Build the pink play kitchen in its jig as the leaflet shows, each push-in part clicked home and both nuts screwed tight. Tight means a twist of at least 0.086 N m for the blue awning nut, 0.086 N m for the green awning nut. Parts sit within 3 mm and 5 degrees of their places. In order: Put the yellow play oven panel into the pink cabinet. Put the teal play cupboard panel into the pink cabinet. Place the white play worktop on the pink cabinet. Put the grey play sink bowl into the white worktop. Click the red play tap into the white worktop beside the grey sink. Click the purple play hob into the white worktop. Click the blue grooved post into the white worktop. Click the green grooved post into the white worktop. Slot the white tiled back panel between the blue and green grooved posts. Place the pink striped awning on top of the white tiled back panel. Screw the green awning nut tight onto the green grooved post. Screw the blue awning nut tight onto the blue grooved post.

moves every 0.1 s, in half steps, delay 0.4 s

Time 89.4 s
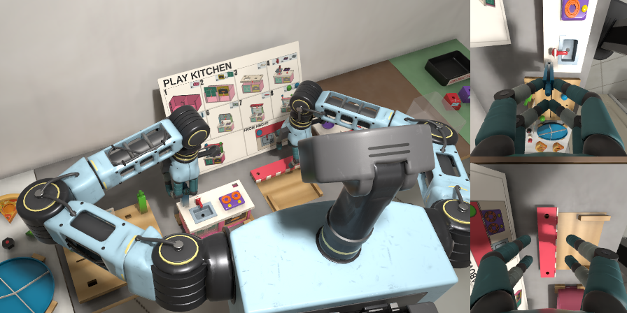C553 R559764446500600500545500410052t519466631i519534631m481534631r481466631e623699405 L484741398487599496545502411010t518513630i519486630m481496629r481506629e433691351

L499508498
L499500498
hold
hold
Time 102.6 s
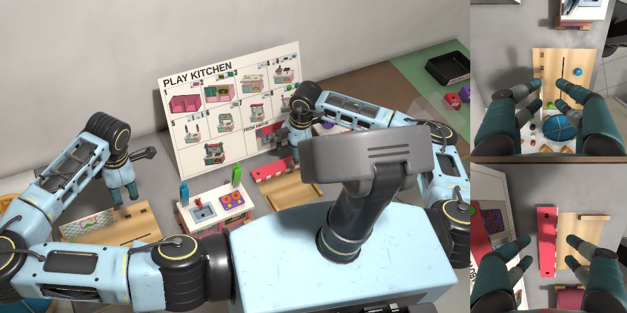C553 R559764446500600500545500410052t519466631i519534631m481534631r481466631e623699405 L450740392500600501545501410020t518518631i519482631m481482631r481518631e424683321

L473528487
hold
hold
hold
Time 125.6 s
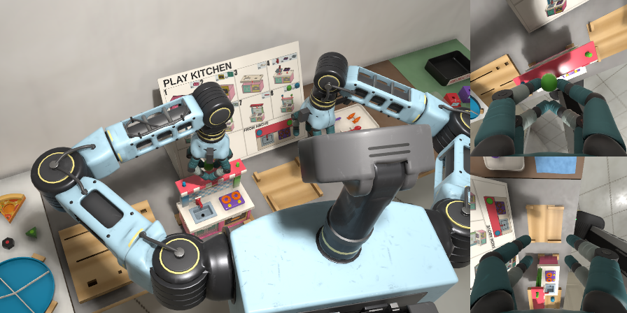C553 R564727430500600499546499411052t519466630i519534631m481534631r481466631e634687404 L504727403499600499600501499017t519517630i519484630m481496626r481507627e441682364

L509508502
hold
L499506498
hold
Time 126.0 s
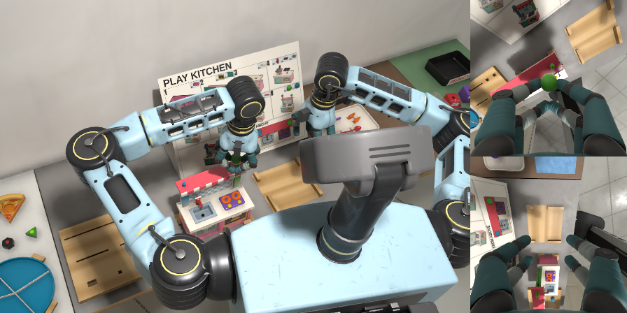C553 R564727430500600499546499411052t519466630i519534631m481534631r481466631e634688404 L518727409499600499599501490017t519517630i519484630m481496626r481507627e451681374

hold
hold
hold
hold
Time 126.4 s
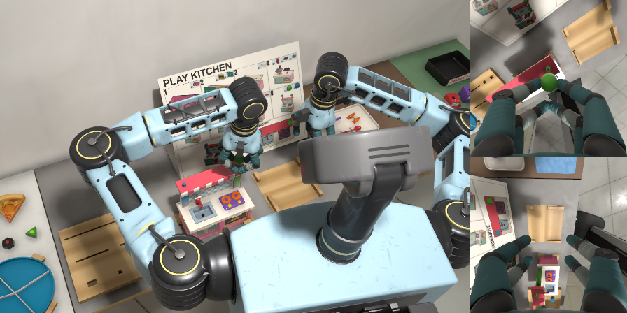C553 R564727430500600499546499411052t519466630i519534631m481534631r481466631e634688404 L519729409500600500599500489017t519517630i519484630m481496626r481507627e452682374

hold
L497498497
R499498496
hold
L499500498
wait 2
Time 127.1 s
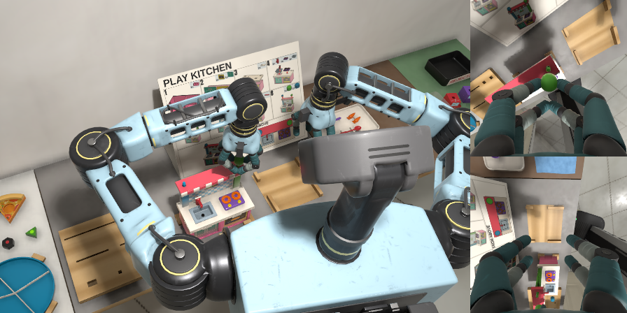C553 R564727430500600499546499411052t519466630i519534631m481534631r481466631e634688404 L519729409500600500599500489017t519517630i519484630m481496626r481507627e452682374

hold
L500504500
L501508504
L502512506
L500512506
L500512506
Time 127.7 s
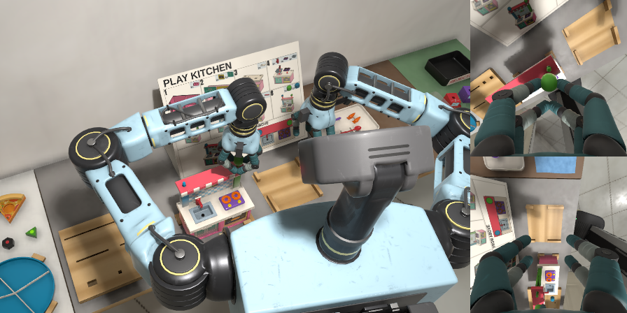C553 R564727430500600499546499411052t519466630i519534631m481534631r481466631e634688404 L519729409500600500599500489017t519517630i519484630m481496626r481507627e452682374

L500512506
L502512506
L502510506
L501510504
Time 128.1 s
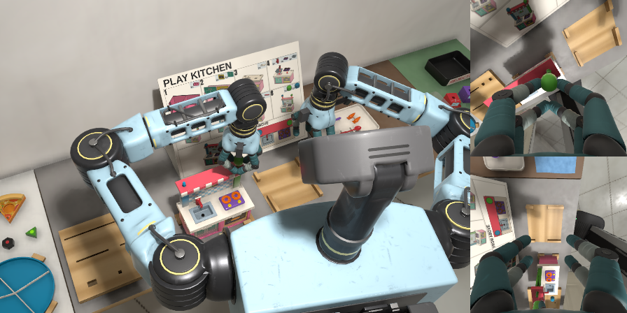C553 R564727430500600499546499411052t519466630i519534631m481534631r481466631e634688404 L519731410500600500599500489017t519517630i519484630m481496626r481507627e452683374

L500510500
L499510498
L499510498
L499510498
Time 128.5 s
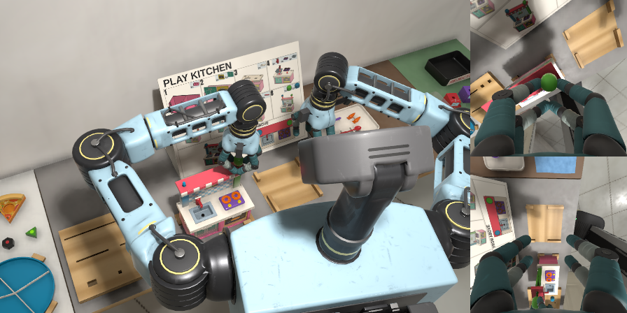C553 R564727430500600499546499411052t519466630i519534631m481534631r481466631e634688404 L519733412500600500599500489017t519517630i519484630m481496626r481507627e453684375

L499510498
hold
hold
hold
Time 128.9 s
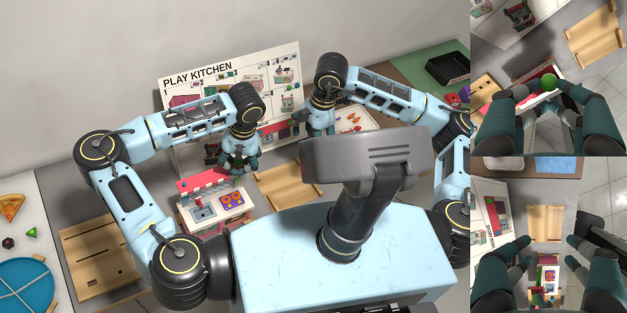C553 R564727430500600499546499411052t519466630i519534631m481534631r481466631e634688404 L519735412500600500599500489017t519517630i519484630m481496626r481507627e453685375

hold
L496500499500530500500
L492500500500564500500
L487502504500604500500e494494495
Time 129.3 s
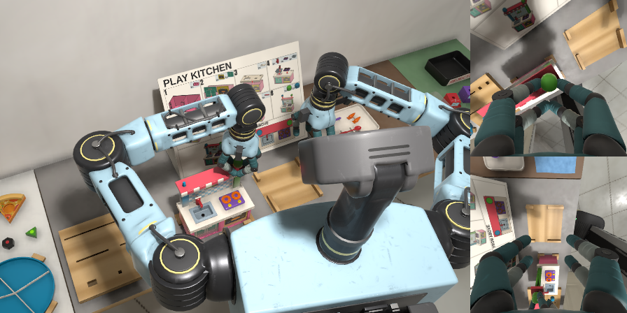C553 R564727430500600499546499411052t519466630i519534631m481534631r481466631e634688404 L519736412500600500599500489017t519517630i519484630m481496626r481507627e453685375

L484502509500630500500i500523490e492492494
L483502513500646500500e498490499
L486502517500654500500e495494497
L489502520500656500500e506496505
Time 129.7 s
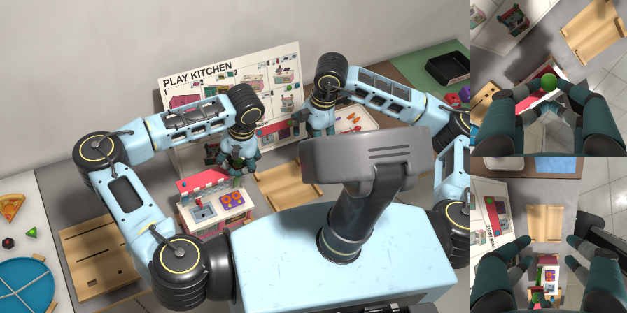C553 R564727430500600499546499411052t519466630i519534631m481534631r481466631e634688404 L518736412500600500595500469017t519517630i519484630m481496626r481507627e452685374

L494500523500656500500e506496505
L500502523500656500500e513496511
L506502521500654500500e516494512
L512502519500656500500
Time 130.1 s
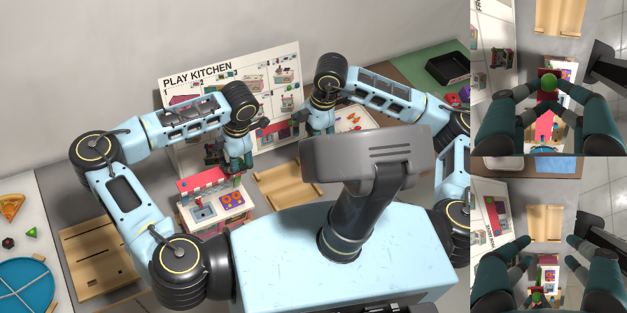C553 R564727430500600499546499411052t519466630i519534631m481534631r481466631e634687404 L516736415500600500542500409017t519517630i519484630m481496626r481507627e451684374

L515502516500656500500
L518500511502656501500
L521500507502656501500
L522502504502654499500e520498513
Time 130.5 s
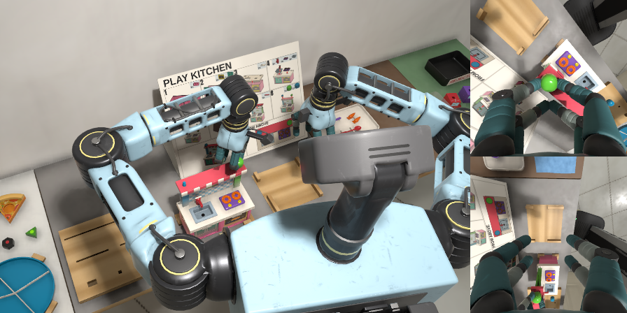C553 R564727430500600499546499411052t519466630i519534631m481534631r481466631e634688404 L516736419500600500457500410017t519517630i519484630m481496626r481507627e452683375

L522502498500654500500e520494513
L523502493500656500500e518492511
L521500488502656499500
L518500484502656499500
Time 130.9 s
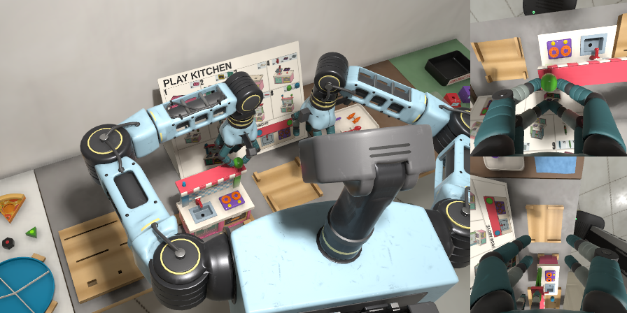C553 R564727430500600499546499411052t519466630i519534631m481534631r481466631e634687404 L519736421500600500403500477017t519517630i519484630m481496626r481507627e456683377

L515500479502654499500
L510502476501656502500e502496501
L505502474501656502500
R499500498 L500502473500656500500
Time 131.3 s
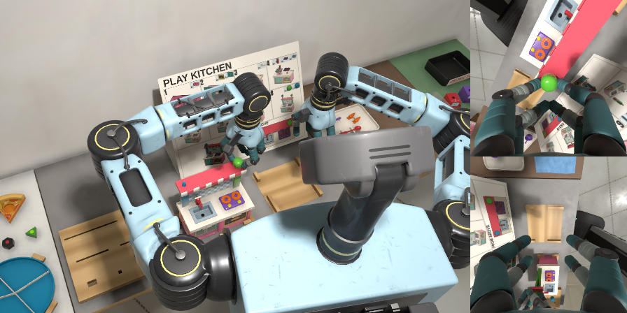C553 R564727430500600499546499411052t519466630i519534631m481534631r481466631e634688404 L523736420501600500421501561017t519517630i519484630m481496626r481507627e458682378

L495502474500652500500
L492502479500636500500
L491500484500612500500t500490497i500517493m500507497r500493497e488494493
L493500490500574500500t500497499i500506498m500502499r500498499
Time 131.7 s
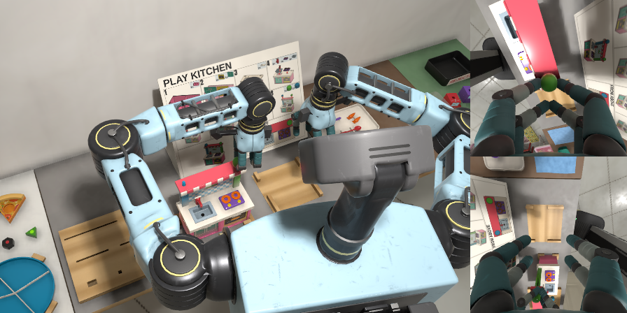C553 R564727430500600499546499411052t519466630i519534631m481534631r481466631e634687404 L525736417500600500498500600017t519517630i519484630m481496626r481507627e459682379

L496500493499540498500t500501500i500499500m500499500r500501500
Lt500503500i500497500m500497500r500503500
Lt500505500i500496500m500495500r500505500
Lr500504500
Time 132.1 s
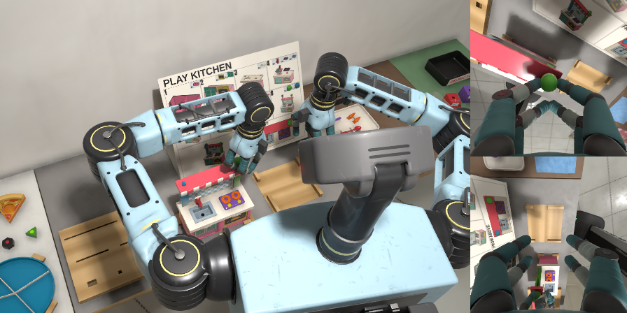C553 R564727430500600499546499411052t519466630i519534631m481534631r481466631e634688404 L523736414499600500567501575018t519517630i519484631m481495626r481507627e457682378

Lt500501500i500498500
Li500498500m500492502r500506501
Lt500500501i500498500m500490503r500508503
L502498499500484500500t500501501i500498500m500489503r500509503
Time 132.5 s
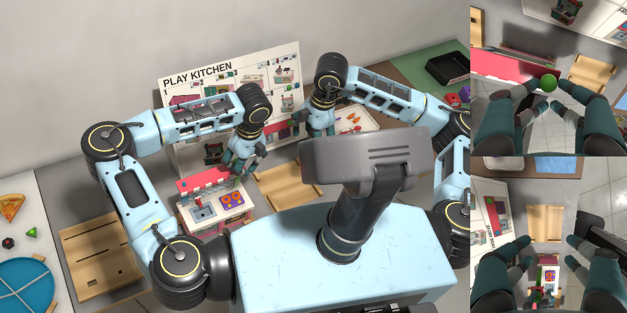C553 R564727430500600499546499411052t519466630i519534631m481534631r481466631e634688404 L523736413500600500575500566026t519522630i519480631m481492627r481511627e456681377

L505496503500458500500t500502501m500492503r500507503
L509494508500424500500m500494502r500505502
L508494512500394500500
L507496517501372502500
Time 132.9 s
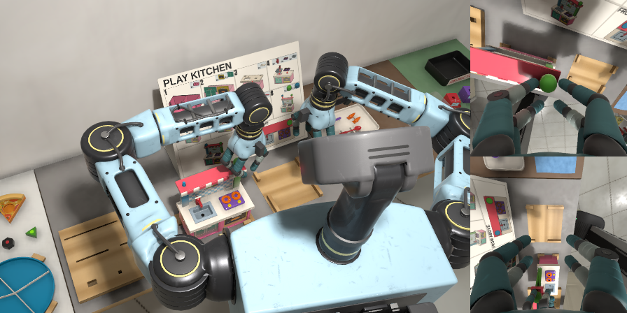C553 R564727430500600499546499411052t519466630i519534631m481534631r481466631e634688404 L523736413500600500574500567029t519522630i519477631m481484629r481517629e456681377

L503498518501362502500r500501500e512500507
L499498519500358500500e510500505
L495498520500358500500e505498503
L490500517500358500500e502500501
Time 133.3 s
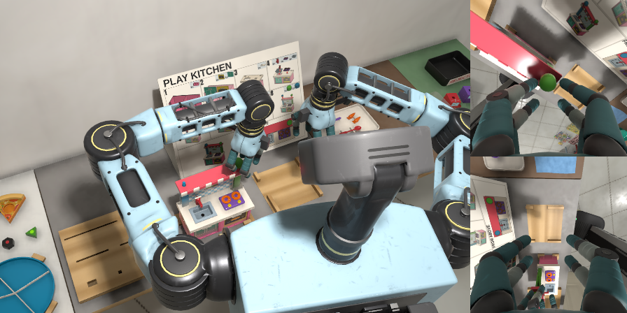C553 R564727430500600499546499411052t519466630i519534631m481534631r481466631e634688404 L524736415500600499539500592031t519524631i519476631m481477631r481523631e457681378

L486498517500358500500
L483498513500358500500
L481498507500358500500
L478500504500356500500e493502496
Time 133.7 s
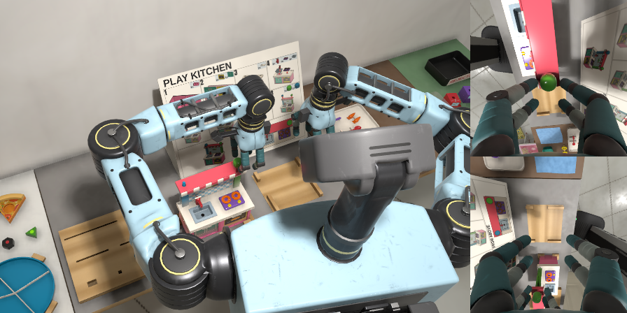C553 R564727430500600499546499411052t519466630i519534631m481534631r481466631e634687404 L524735419500600499460501592031t519524631i519476631m481476631r481524631e459682379

L477500500501356502500e488498493
L476500496501356502500
L479498492500358500500
L480498487500358500500
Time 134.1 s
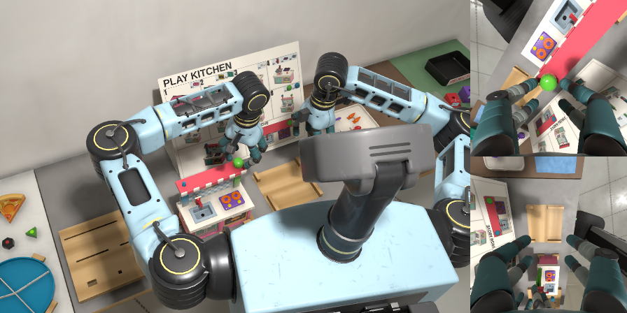C553 R564727430500600499546499411052t519466630i519534631m481534631r481466631e634687404 L521735421501600500406501534031t519524631i519476631m481476631r481524631e458682378

L482498482500358500500
L486498481500358500500e482502487
L491500477500358500500e484500488
L495500476500358500500e490498493
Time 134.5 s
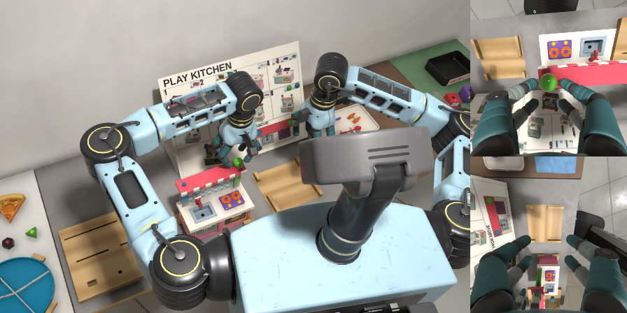C553 R564727430500600499546499411052t519466630i519534631m481534631r481466631e634688404 L518735421500600500411500454031t519524631i519476631m481476631r481524631e455682377

L499500475500356500500
L504498476500356500500
L508498477500356500500
L511500480500368500500
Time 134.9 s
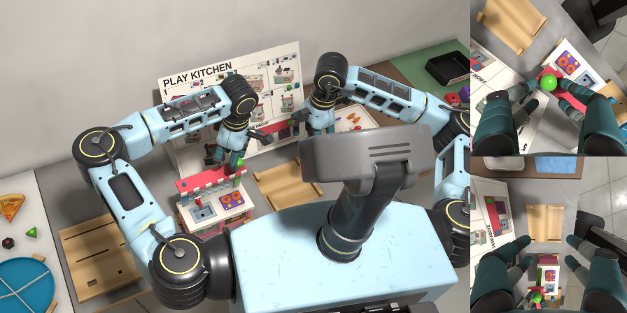C553 R564727430500600499546499411052t519466630i519534631m481534631r481466631e634687404 L516735418500600500473500404031t519524631i519476631m481476631r481524631e453683375

L512500484500384500500
L509498489500416500500t500495500i500504500m500505500r500495500e505500503
L506498492500452500500e502498501
L503500495500480500500t500495500i500504500m500505500r500495500e502498501
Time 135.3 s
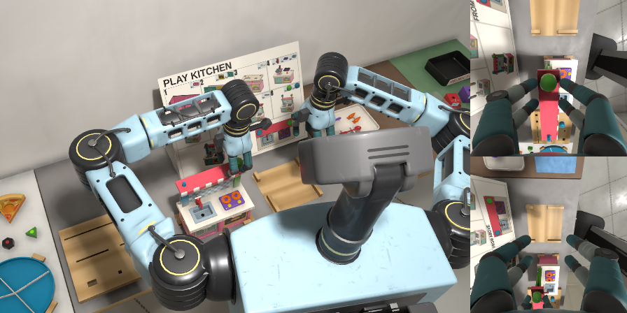C553 R564727430500600499546499411052t519466630i519534631m481534631r481466631e634688404 L516735414500600500552500415031t519524631i519476631m481476631r481524631e451683374

Lt500495500i500504500m500505500r500495500
Lt500499500i500501500
Lt500495498i500508497m500507497r500493497
Lt500490496i500517494m500514494r500486494
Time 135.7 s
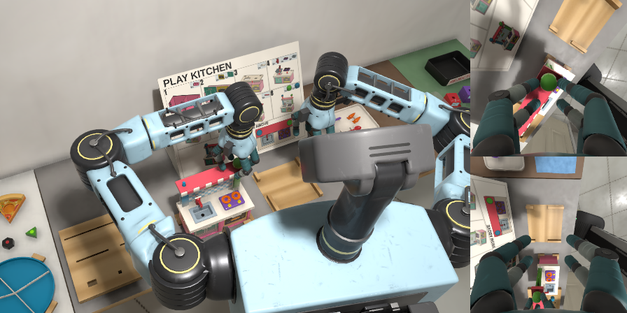C553 R564727430500600499546499411052t519466630i519534631m481534631r481466631e634687404 L518735413500600500584500446024t519520631i519479631m481480631r481520631e452684374

Lt500485494i500523491m500519491r500481491
L498498499500514500500
L494498502500540500500t500485494i500522491m500511495r500489495
L491500505500574500500t500490497i500515495m500504499r500496499
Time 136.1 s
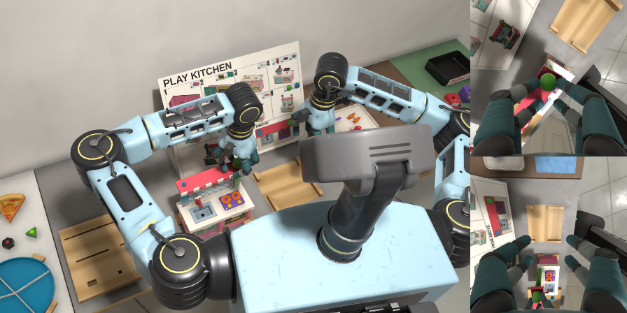C553 R564727430500600499546499411052t519466630i519534631m481534631r481466631e634687404 L518735413500600500585500447021t519518631i519481631m481486630r481514630e452684374

L489502512500606500500t500494498i500509497m500498501r500502501
L490502515500628500500t500492498i500511497m500500501r500500501e498494499
L491500519500638500500t500491497i500513495m500502499r500498499e503490503
L495500520500642500500t500490497i500515495m500504498r500496498e503492503
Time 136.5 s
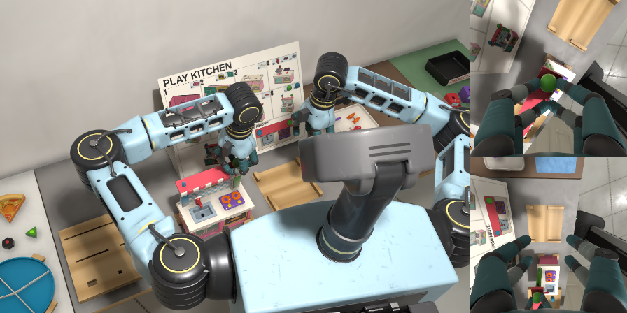C553 R564727430500600499546499411052t519466630i519534631m481534631r481466631e634687404 L517736413500600500578500437018t519517630i519482630m481494627r481506626e452684374

L499500519500644500500m500505498r500495498e508498506
L504500520500644500500t500489496i500516494m500505498r500495498e510498507
L507500519500642500500m500505498r500495498e516494512
L513500517500642500500t500490496m500504498r500496498
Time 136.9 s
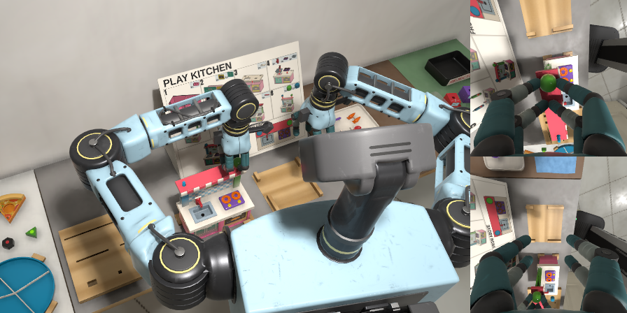C553 R564727430500600499546499411052t519466630i519534631m481534631r481466631e634687404 L515736416500600500518500402019t519517631i519482631m481493628r481507627e451683374

L517500514500642500500t500491497i500515495
L519500509500644500500i500514495m500503499r500497499
L521500507502644499500
L523500500502644499500e520496513
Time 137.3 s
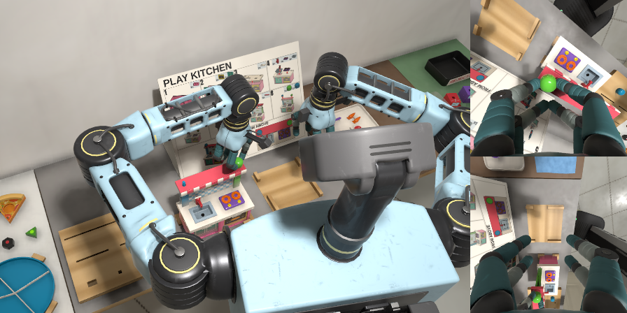C553 R564727430500600499546499411052t519466630i519534631m481534631r481466631e634687404 L516736419500600500441500420018t519516630i519482630m481494627r481506627e453683375

L522500496502642499500e518494511
L523500491500642500500e512494507
L519500488500642500500e510498505
L518500484500642500500e510500505
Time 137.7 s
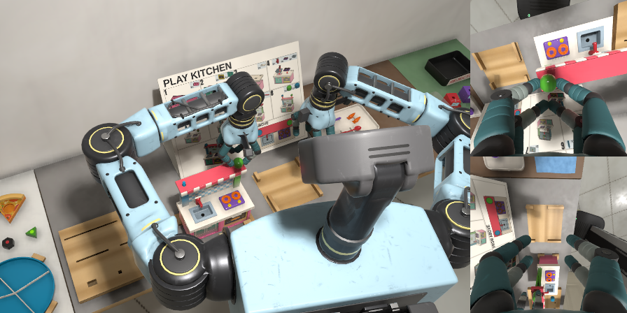C553 R564727430500600499546499411052t519466630i519534631m481534631r481466631e634688404 L519736421500600500401500489018t519517630i519482631m481494628r481507627e456683377

L515500481500642500500e505502503
L510500478500642500500e500500500
L505500476500644500500t499492498i501513496m500502499r500498499e498500499
L501500475500642500500i501513496e493498496
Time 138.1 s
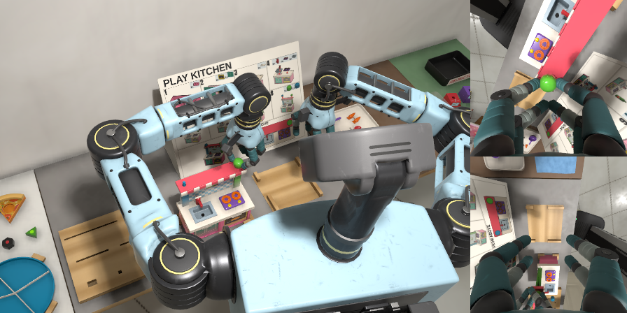C553 R564727430500600499546499411052t519466630i519534631m481534631r481466631e634687404 L523736420500600500424500565018t519517631i519482631m481494628r481507628e458682378

L497500476500642500500i501513496e490498495
L494500479500632500500i501512496e488496493
L491500482500616500500t500493498i501511497m500501500r500499500
L492500486500586500500t500496499i500506498
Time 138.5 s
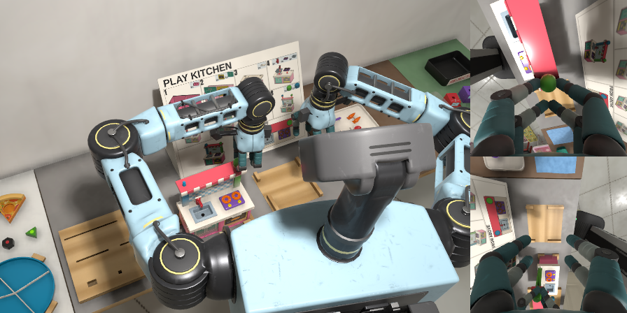C553 R564727430500600499546499411052t519466630i519534631m481534631r481466631e634687404 L525736417500600499495500600019t519517631i519482631m481493628r481507628e459682379

L495500491500552500500t501500500i500501500m500501500r500499500
Lt500502500i500498500m500498500r500502500
Lt500504500i500496500m500496500r500504500
Lt499507500i500493500m500489501r500511501
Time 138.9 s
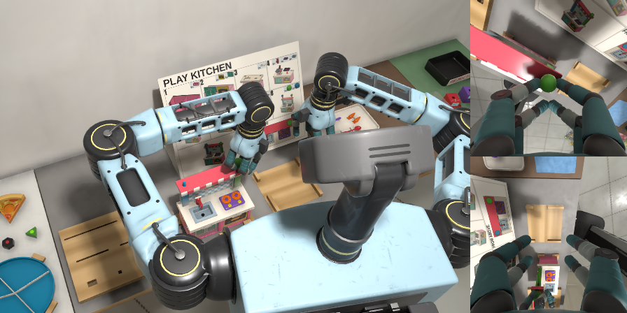C553 R564727430500600499546499411052t519466630i519534631m481534631r481466631e634688404 L524736414499600500563500577019t518517631i519482631m481493628r481507628e457681378

Lt500505500m500487502r500512502
Li500498500m500489502r500511502
Lm500492502r500508502
L499498498500496500500
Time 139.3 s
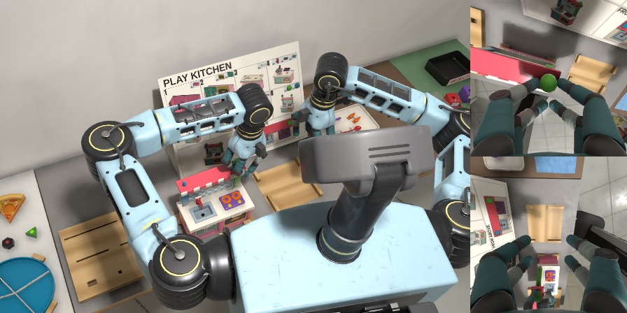C553 R564727430500600499546499411052t519466630i519534631m481534631r481466631e634688404 L523736413499600500575501566025t519520631i519479631m481491628r481510628e456681377

L502498501500474500500m500497501r500503501
L506496505500444500500
L509496510500408500500
L508496514500382500500
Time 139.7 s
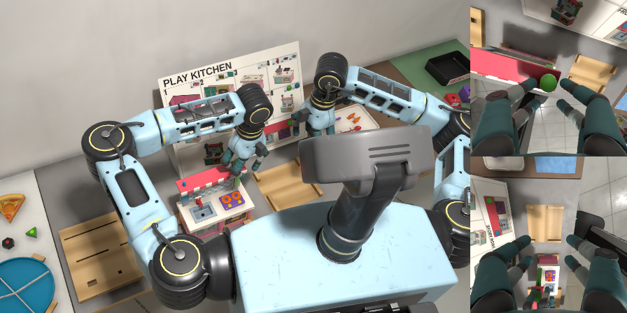C553 R564727430500600499546499411052t519466630i519534631m481534631r481466631e634688404 L523736413499600500575501567033t519524631i519475631m481478630r481522630e456681377

L507498519500366500500e512500507
L502498520502360499500e510498505
L497498520502358499500e507498504
L493500519500358500500e502500501
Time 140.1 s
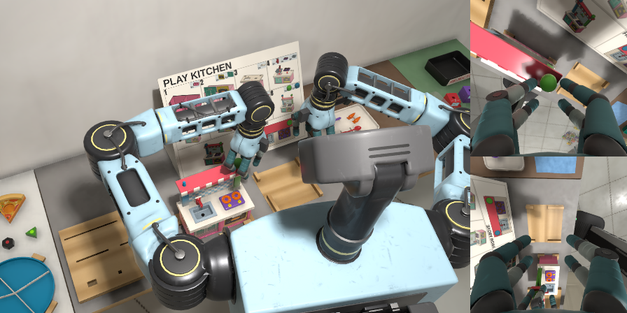C553 R564727430500600499546499411052t519466630i519534631m481534631r481466631e634688404 L524736415500600499548501588032t519524631i519476631m481477631r481523631e457681378

L488500516500358500500
L485498515500356500500
L482498511500356500500
L479498508500358500500e490498495
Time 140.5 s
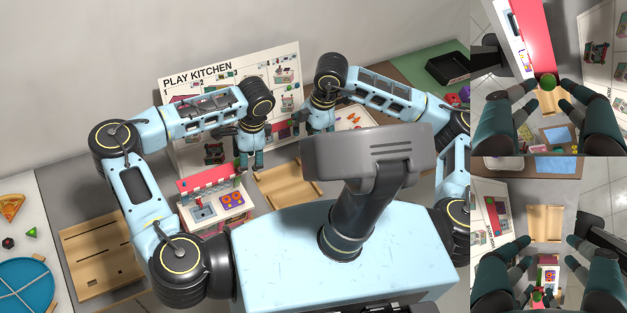C553 R564727430500600499546499411052t519466630i519534631m481534631r481466631e634687404 L524736418500600500471500596032t519524631i519476631m481476631r481523631e459681379

L478500502500358500500
L477500498500358500500
L477498494500358500500
L478498490500358500500
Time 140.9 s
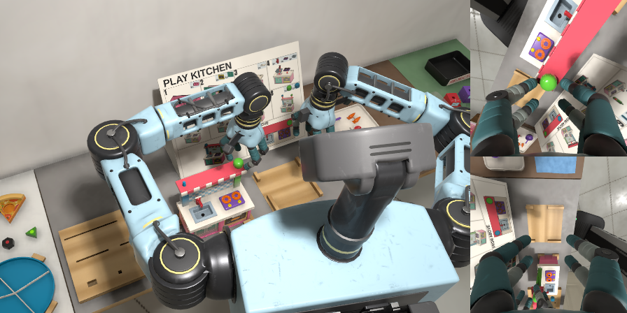C553 R564727430500600499546499411052t519466630i519534631m481534631r481466631e634687404 L522736421500600500410500544032t519524631i519476631m481476631r481523631e458682379

L481498485500358500500e485500490
L484500482500356500500
L488500479500356500500
L491500477500356500500
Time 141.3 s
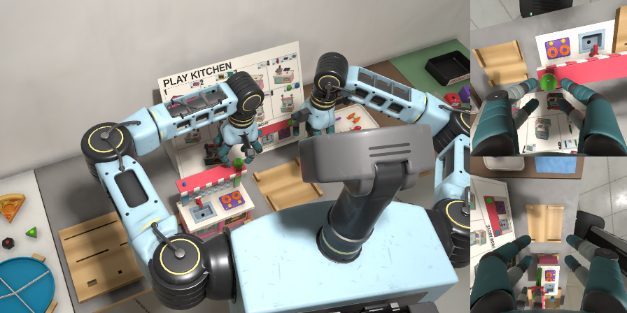C553 R564727430500600499546499411052t519466630i519534631m481534631r481466631e634687404 L518736421500600500406500465032t519524631i519476631m481476631r481523631e456682377

L497498476500358500500
L501498475500358500500e492502494
L505498476500358500500e498498499
L510500478500360500500
